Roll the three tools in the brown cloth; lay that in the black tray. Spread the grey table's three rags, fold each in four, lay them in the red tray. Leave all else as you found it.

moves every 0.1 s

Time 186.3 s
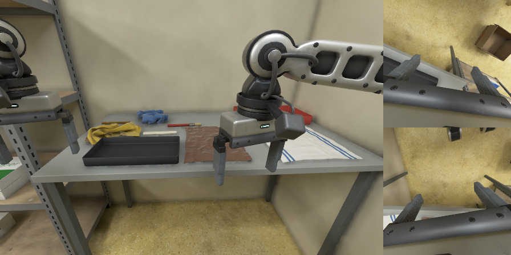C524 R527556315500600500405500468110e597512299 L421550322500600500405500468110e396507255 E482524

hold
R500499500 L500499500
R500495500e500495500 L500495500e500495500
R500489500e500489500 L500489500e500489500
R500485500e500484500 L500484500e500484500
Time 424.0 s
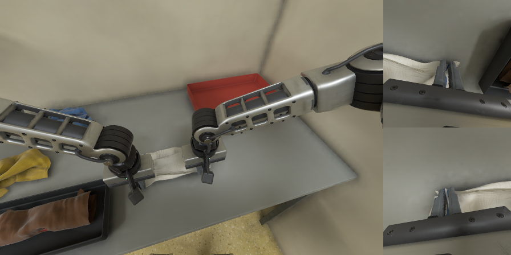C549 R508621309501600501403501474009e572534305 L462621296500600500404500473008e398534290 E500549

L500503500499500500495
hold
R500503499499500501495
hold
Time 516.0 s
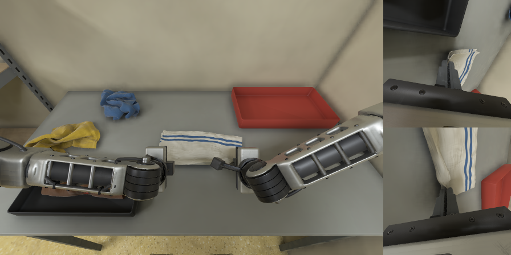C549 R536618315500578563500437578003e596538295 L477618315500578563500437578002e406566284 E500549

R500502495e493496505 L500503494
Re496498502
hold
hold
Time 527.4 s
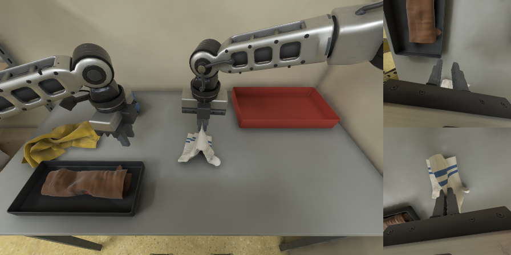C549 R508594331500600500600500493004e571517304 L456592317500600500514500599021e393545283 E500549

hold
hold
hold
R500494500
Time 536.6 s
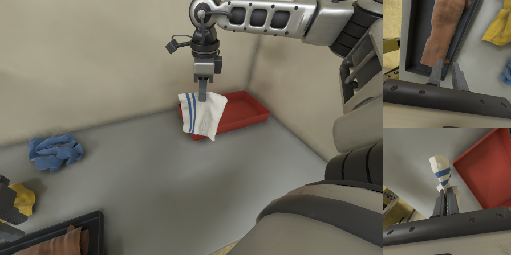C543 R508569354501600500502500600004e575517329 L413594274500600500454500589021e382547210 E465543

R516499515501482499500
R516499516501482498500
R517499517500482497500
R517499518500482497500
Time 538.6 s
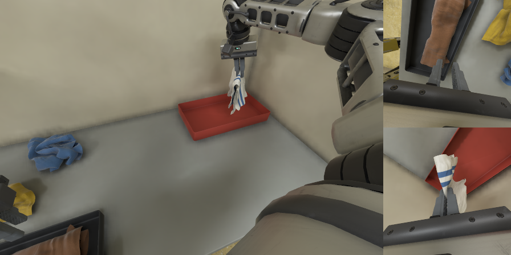C543 R545569394527596511407523529004e574519330 L413594274500600500454500589021e382547210 E465543

R519505521498483492500
R519506520498483492500
R519507520498483492500
R518507519498484492500
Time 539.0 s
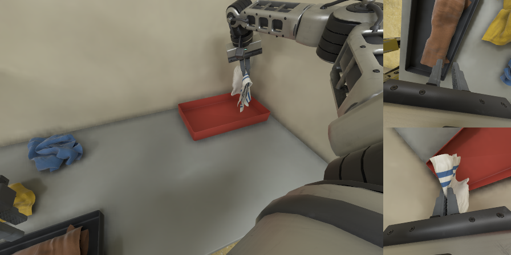C543 R554572402534593515406534505004e571520331 L413594274500600500454500589021e382547210 E465543

R517507518497486492500
R515506516498487492500
R513505515498488493500
R511504513498490494500
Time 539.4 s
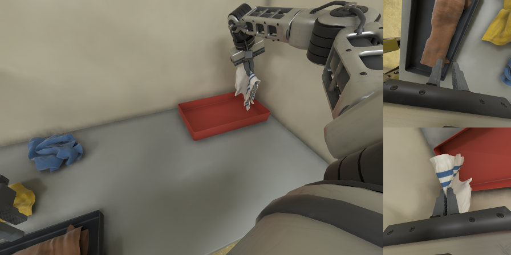C543 R560574409541589519411544486004e567521333 L413594274500600500454500589021e382547210 E465543

R509504510498492495500
R506502505
hold
hold
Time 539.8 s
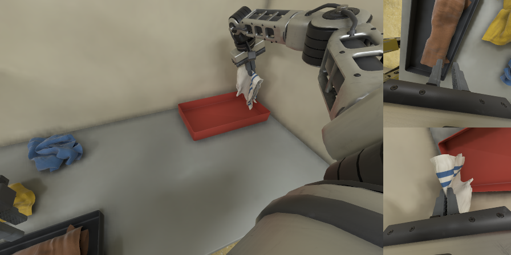C543 R562575411543588520414546481004e566522334 L413594274500600500454500589021e382547210 E465543

hold
hold
hold
hold
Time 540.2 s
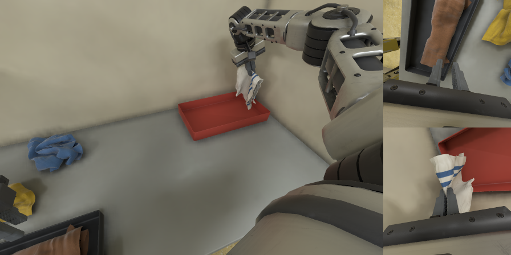C543 R562575411543588520413546481004e566522334 L413594274500600500454500589021e382547210 E465543

R503506502500499499500
R507513504500498498500
R508517504500498497500
R506518503500498497500
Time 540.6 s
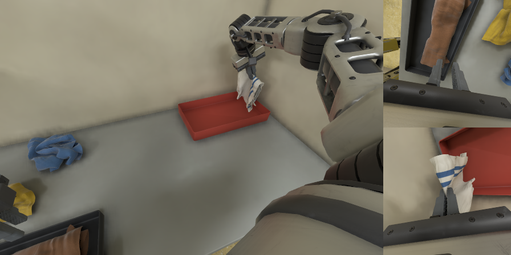C543 R564580412545587521415549479004e565524334 L413594274500600500454500589021e382547210 E465543

R499518500499498498500
R492518497499497498500
R486517494
R483516493500498499500
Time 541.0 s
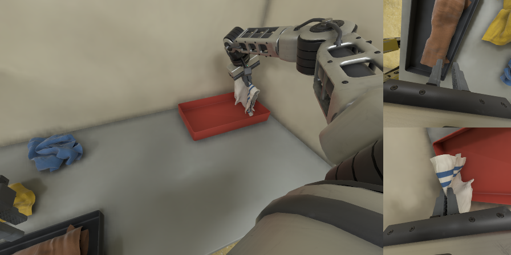C543 R560588411547586521417551476004e564527334 L413594274500600500454500589021e382547210 E465543

R483515494499498499500e492502503
R484513494499498498500e490501504
R485511495499499498500
R486511494499499498500
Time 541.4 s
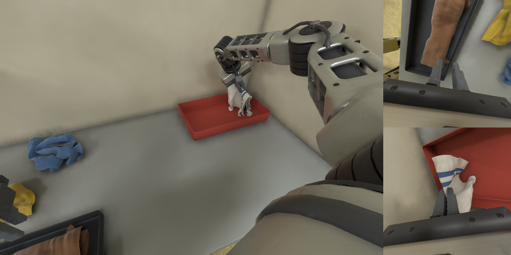C543 R554593408549585521419553473004e561527335 L413594274500600500454500589021e382547210 E465543

R486512494499499498500
R485513494499499498500
R484514494499499498500
R484516494499500497500
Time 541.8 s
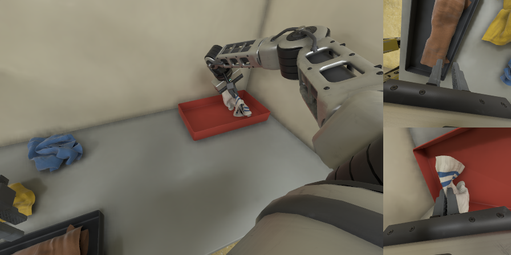C543 R547599406551583521422555471004e557530336 L413594274500600500454500589021e382547210 E465543

R484518494500500496500
R483519494500499496500
R483518494500499497500
R484517494500500497500
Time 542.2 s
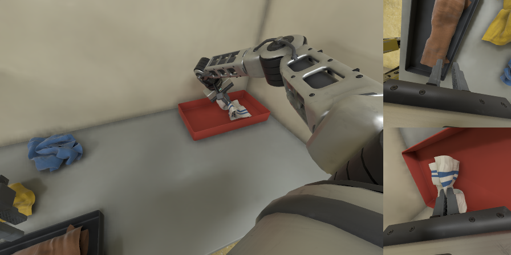C543 R540607403555581521425559471004e549534337 L413594274500600500454500589021e382547210 E465543

R485516494501500497500
R486514495501500497500
R487513495501500497500
R487513495501500497500
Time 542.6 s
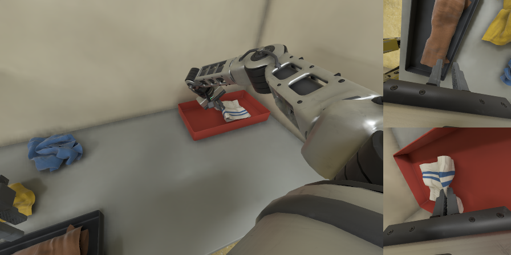C543 R534613401559578522428563472004e542538337 L413594274500600500454500589021e382547210 E465543

R488512495501500497500
R488510496501500497500
R489508496501500498500
R490507496
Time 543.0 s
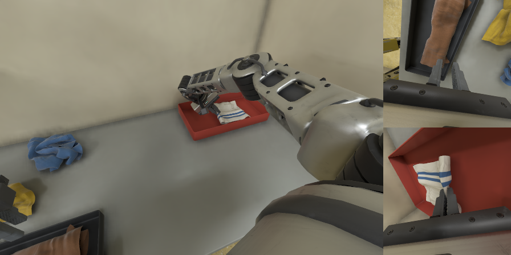C543 R530617399562575523430566473004e536542336 L413594274500600500454500589021e382547210 E465543

R493506497501500499500
R494505498
R496502499
hold
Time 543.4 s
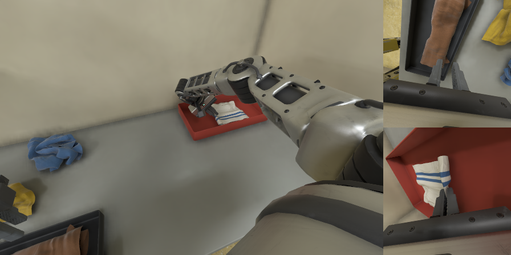C543 R527619398562574524430567474004e533544336 L413594274500600500454500589021e382547210 E465543

hold
hold
R500500500500500500506
R500499500500500500513
R500498500
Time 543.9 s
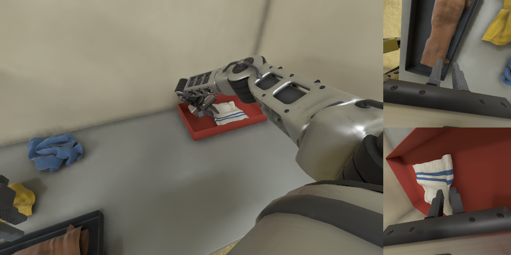C543 R527618398562575524430567474017e533544336 L413594274500600500454500589021e382547210 E465543

R499497500
R496496499
R493494497500500500504
R489491495
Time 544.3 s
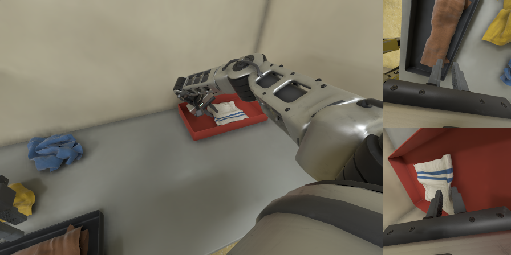C543 R525616397562574524430567474021e533543336 L413594274500600500454500589021e382547210 E465543

R487489495499500500500
R487488496499500501500
R491487496499500502503
R495485497499500504500
